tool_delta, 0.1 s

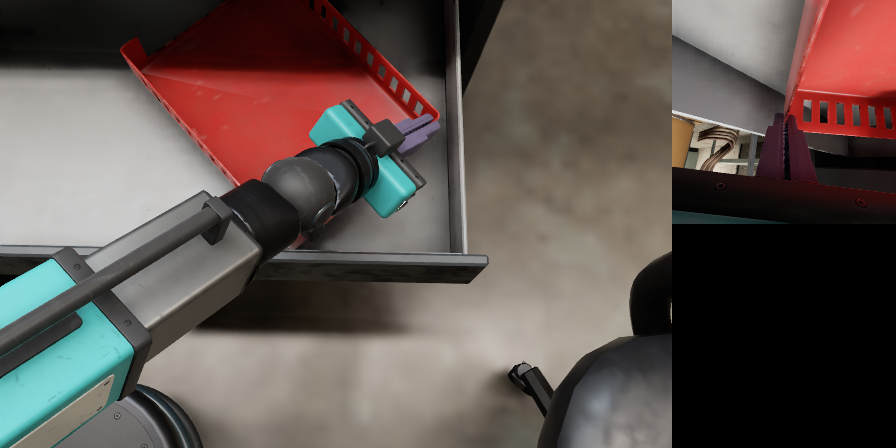R 128 802 361, 57 62 54, -66 -5 75, 2. Camera 869, 2 96 28, 100 -2 0

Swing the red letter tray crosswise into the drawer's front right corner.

R505493494506500505498
